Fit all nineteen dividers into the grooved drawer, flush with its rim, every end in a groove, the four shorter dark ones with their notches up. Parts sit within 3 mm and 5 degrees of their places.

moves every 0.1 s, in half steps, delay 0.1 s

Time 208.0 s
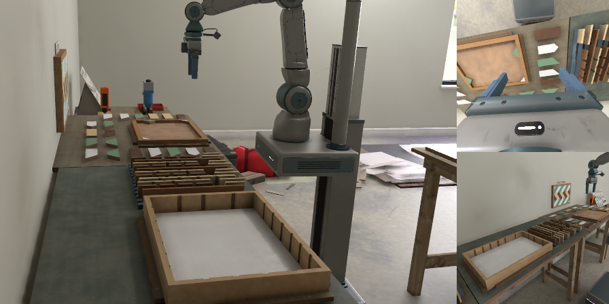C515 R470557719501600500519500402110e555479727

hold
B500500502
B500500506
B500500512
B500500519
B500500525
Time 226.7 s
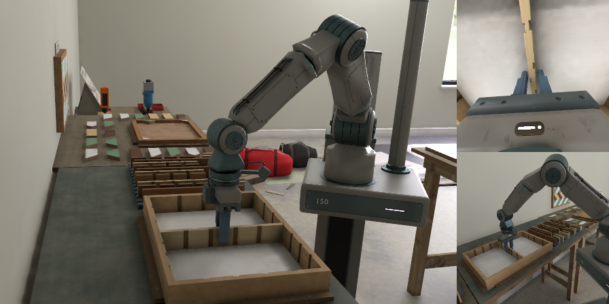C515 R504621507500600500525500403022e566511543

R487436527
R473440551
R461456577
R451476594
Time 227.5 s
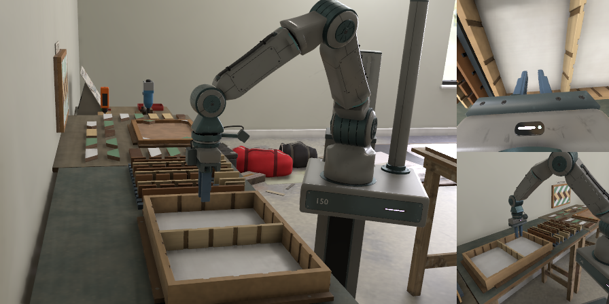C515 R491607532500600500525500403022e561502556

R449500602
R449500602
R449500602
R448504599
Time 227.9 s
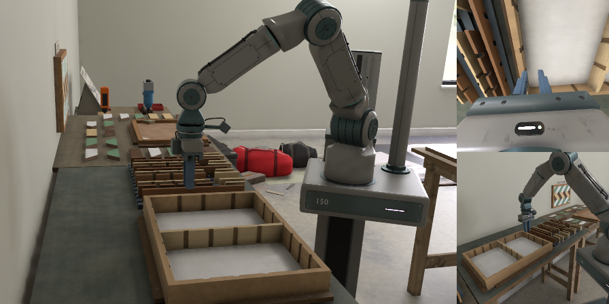C515 R480607552500600500525500403022e553501563

R448506599
R455512592
R462520575
R475524548502500501500
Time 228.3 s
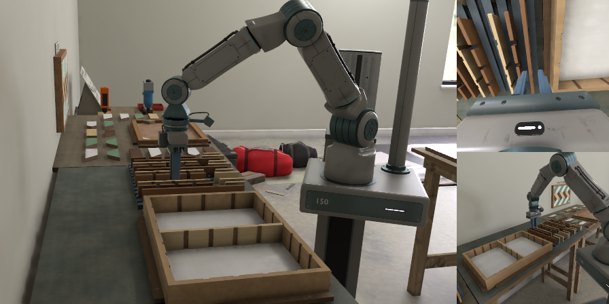C515 R469608572500600500525499403022e544503570

R487526523
R497520505
hold
hold
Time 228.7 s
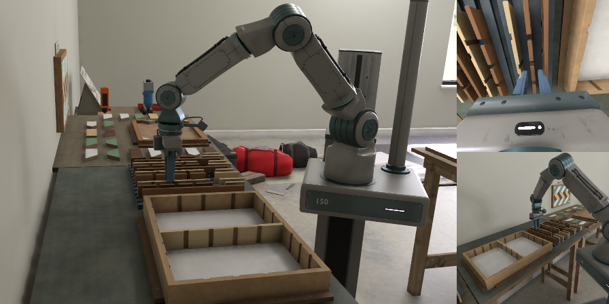C515 R466613579500600500525500403022e539506572

hold
hold
hold
R502514501
R502526501
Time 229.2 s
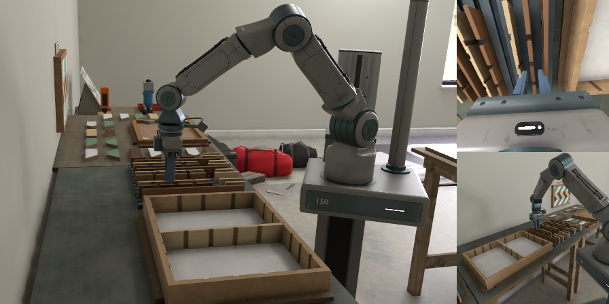C515 R466613579500600500525500403022e539506572

R501536503
R500536500
R500532500
R500524500
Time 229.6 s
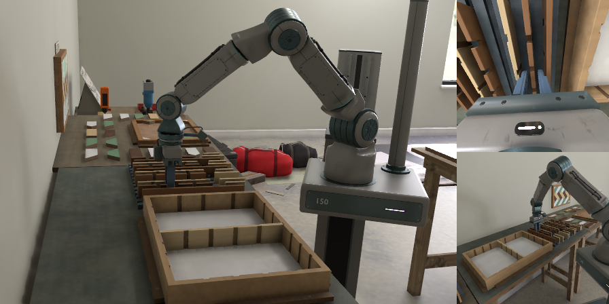C515 R466620579500600500525500403022e537508571

R500514500
hold
hold
R500500500500500500479
hold
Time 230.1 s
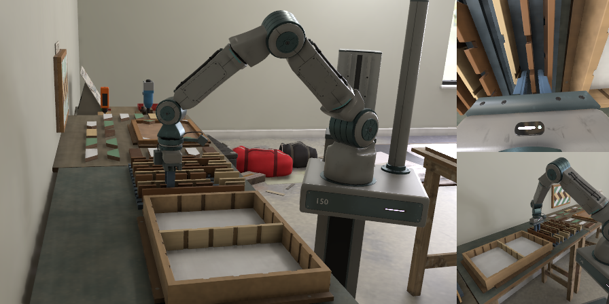C515 R466623579500600500525500403022e535510571

hold
hold
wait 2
R500480500
R500458500
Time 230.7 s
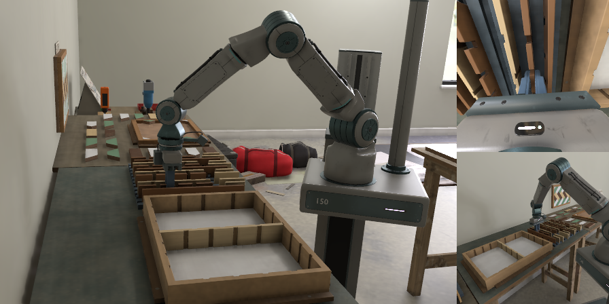C515 R466623579500600500525500403009e535510571

R501430498500498500500
R507418492501494498500e537466503
R522424469500482500500e548464497
R541446440498468499500
